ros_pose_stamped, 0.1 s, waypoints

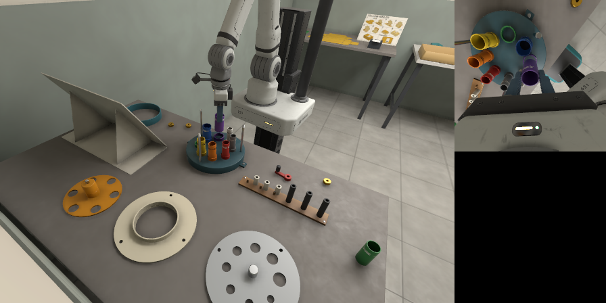R 387 -4 137, 0 0 -100, -76 -64 0, 35. Base. Camera 989 458 578, -64 -44 -63, -60 80 5
pose: {position: {x: 0.3873, y: -0.0039, z: 0.1374}, orientation: {x: 0.907, y: -0.422, z: -0.001, w: 0.002}}
gripper: {position: 0.0354}
base: {forward: 0.0000, left: 0.0000, turn_left: 0.000}

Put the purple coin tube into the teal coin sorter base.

pose: {position: {x: 0.3873, y: -0.0039, z: 0.1154}, orientation: {x: 0.907, y: -0.421, z: 0.000, w: 0.001}}
gripper: {position: 0.0004}
base: {forward: -0.0001, left: 0.0000, turn_left: 0.000}
